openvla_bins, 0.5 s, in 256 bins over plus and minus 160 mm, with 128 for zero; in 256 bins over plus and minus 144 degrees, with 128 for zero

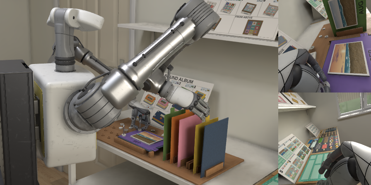R 235 67 1379, 64 54 55, 55 18 -81, 12, tips 16 36 134, 25 65 135, 6 65 135, -12 66 131. L 4 182 1844, -8 100 5, -98 -8 20, 4, tips 17 -35 122, 18 -65 124, 7 -47 73, -11 -44 65. Base. Camera 697, 3 -97 -26

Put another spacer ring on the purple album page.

128 128 128 128 128 128 32 128 128 128 128 128 128 128 128 128 128 128 128 127 130 129 128 128 128 0 128 128 128 128 128 128 128 128 128 128 128 128 128 128 128
